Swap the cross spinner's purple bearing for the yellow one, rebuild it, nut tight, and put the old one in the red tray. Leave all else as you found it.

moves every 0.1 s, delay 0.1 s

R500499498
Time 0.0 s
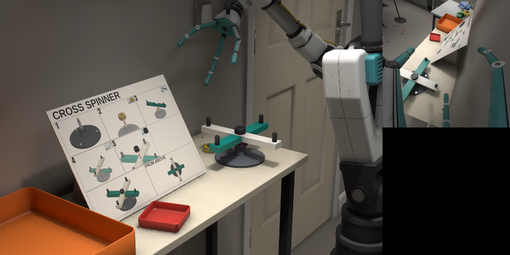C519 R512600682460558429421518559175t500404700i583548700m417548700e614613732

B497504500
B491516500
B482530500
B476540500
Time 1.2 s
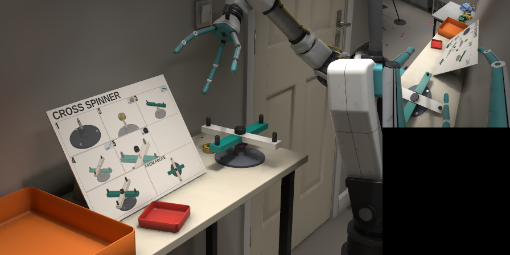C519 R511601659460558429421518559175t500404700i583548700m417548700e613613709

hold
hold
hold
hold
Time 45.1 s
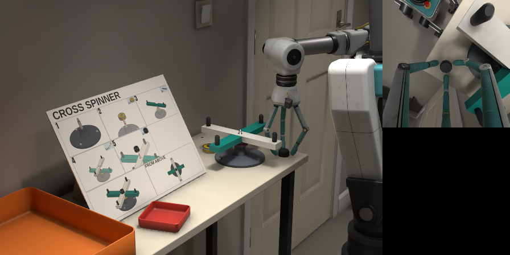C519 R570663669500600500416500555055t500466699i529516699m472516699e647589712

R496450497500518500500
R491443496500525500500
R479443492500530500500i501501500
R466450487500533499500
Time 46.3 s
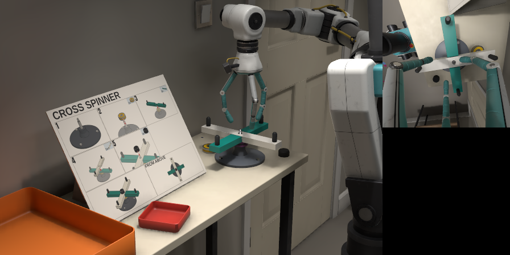C519 R538639659501600500484500599079t500454699i540523699m460523699e607578711

hold
R500500498
hold
hold
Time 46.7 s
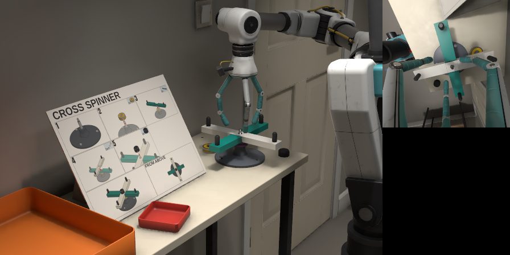C519 R537640658500600500488500599079t500454699i540523699m460523699e607579711

R500507499
R500515499
R500521499
R500521499
R500519498
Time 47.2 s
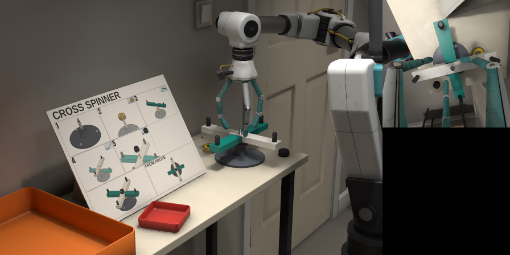C519 R537645658500600500488500599079t500454699i540523699m460523699e607581712

R500517498
hold
hold
hold
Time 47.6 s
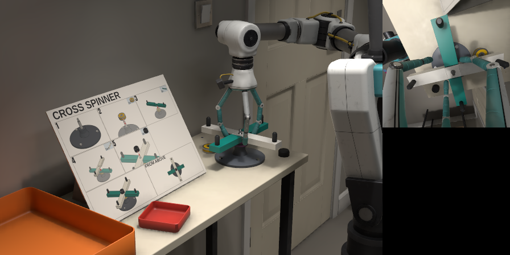C519 R537650658500600500488500599079t500454699i540523699m460523699e607584712

R500500499
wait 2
Rt500503500i498499500m503499500
Rt500505500i496498500m504498500
Rm504498500
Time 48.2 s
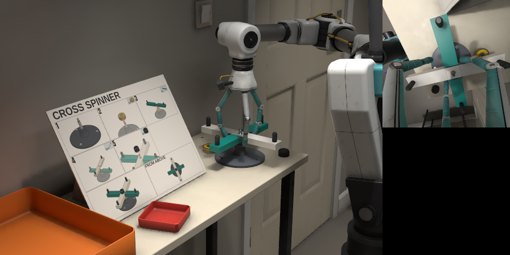C519 R537650658500600500488500599075t500457699i538522699m463522699e607584712

Rt500505500i496497500m504497500
Rt500505500i496497500m504498500
Rt500505500i496497500m504498500
Rt500505500i495498500m500501500
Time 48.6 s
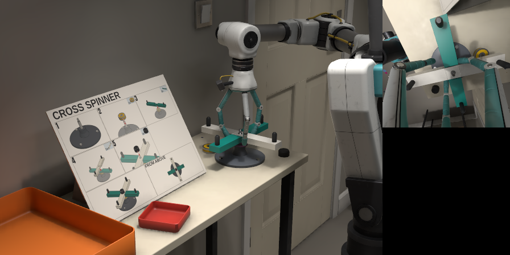C519 R537650658500600500488500599064t500463699i534519700m466519700e607584712

Rt500504500i500501500m499500500
Rt500504500
Rt500505500
hold
Rt500504500
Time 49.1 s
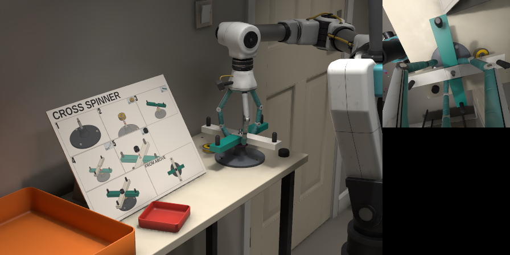C519 R537650658500600500488500599061t500470699i534520700m465520700e607584712

Rt500504500
Rt500504500
Rt500504500
Rt500504500
Rt500504500
Rt500504500
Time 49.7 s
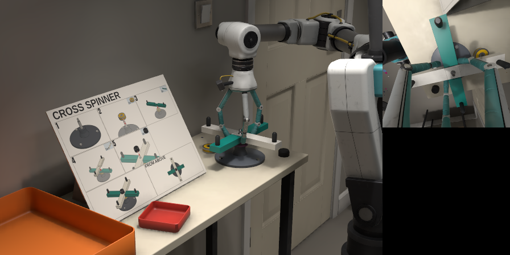C519 R537650658500600500488500599054t500479699i534520700m465520700e607584712

Rt500504500
Rt500504500
Rt500504500
Rt500504500
Rt500504500
Rt500504500
Rt500504500
Rt500505498i492495498m509495498
Rt500517493i475485494m525486494
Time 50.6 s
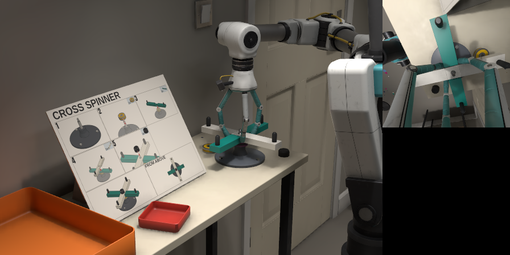C519 R537650658500600500488500599046t500488699i533519699m467519699e607584712

Rt500528487i461477487m539478487
Rt500530486i459476485m541476485
hold
Rt500528487m540475485
Ri460475485
